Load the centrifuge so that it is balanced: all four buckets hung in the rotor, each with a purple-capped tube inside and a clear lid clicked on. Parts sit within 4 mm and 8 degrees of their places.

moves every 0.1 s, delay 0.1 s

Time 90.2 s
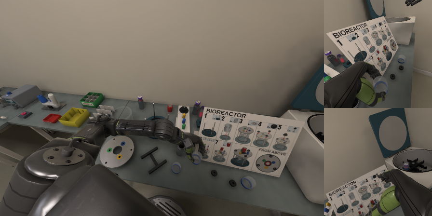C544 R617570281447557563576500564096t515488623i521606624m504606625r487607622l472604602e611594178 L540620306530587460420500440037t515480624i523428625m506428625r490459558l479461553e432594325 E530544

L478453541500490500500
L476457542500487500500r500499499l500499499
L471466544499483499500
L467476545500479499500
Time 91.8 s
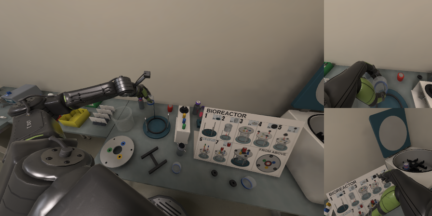C544 R617570281447557563576500564096t515488623i521606624m504606625r487607622l472604602e612594178 L482597377548586515530500405037t515480624i523428625m506428625r490458556l478459551e397562314 E530544

L459512536500474500500
L460514536500474500500
L461517535500474500500
L463518533500475500500
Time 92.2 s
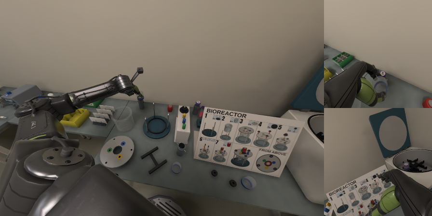C544 R617570281447557563576500564096t515488623i521606624m504606625r487607622l472604602e612594178 L462603395537587534568499427037t515480624i523428625m506428625r490458556l478459551e399566315 E530544

L470517527500479501500
L479514520500484501500e513509509
L489508510e508503506
L496501502501497500500
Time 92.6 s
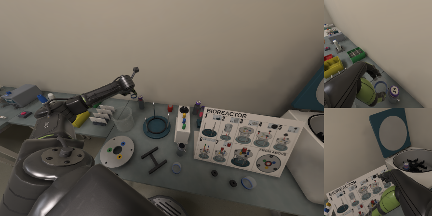C544 R617570281447557563576500564096t515488623i521606624m504606625r487607622l472604602e612594178 L448610408525587543587500451037t515480624i523428625m506428625r490458556l478459551e405572319 E530544

L500499498
hold
hold
hold
